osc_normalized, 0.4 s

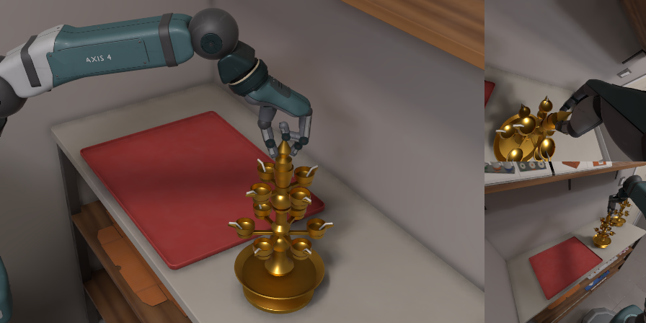R 570 -354 312, 0 0 -100, 81 -59 0, 7, tips 10 30 124, 17 61 125, 7 44 70. Base. Camera -29 -1129 930, 46 70 -55, 83 -55 0

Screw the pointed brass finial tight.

[0.000, 0.000, 0.000, 0.000, 0.000, 0.000, 0.68, 0.000, -0.073, 0.013, -0.012, 0.073, 0.013, 0.000, 0.000, 0.000, 0.000, 0.000, 0.000]
